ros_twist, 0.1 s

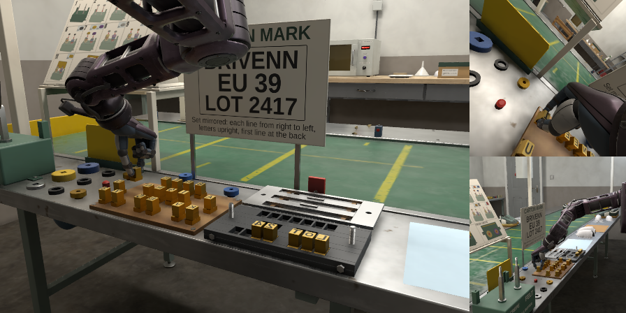R 479 159 38, 0 -2 -100, 100 1 0, 5, tips 13 27 105, 13 51 106, 6 37 56, -8 34 51, -18 33 46. Base. Camera -54 -371 242, 84 48 -24, 49 -87 -1

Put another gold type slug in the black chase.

twist: {linear: {x: -0.020, y: -0.063, z: 0.073}, angular: {x: -0.01, y: 0.04, z: 0.00}}
gripper: {position: 0.000}
thumb: {thumb_x: 0.000, thumb_y: 0.000, thumb_z: 0.000}
index: {index_x: 0.000, index_y: 0.000, index_z: 0.000}
middle: {middle_x: 0.000, middle_y: 0.000, middle_z: 0.000}
ring: {ring_x: 0.000, ring_y: 0.004, ring_z: -0.014}
little: {little_x: 0.000, little_y: 0.000, little_z: 0.000}
cmd_vel: {linear: {x: 0.000, y: 0.000}, angular: {z: 0.00}}
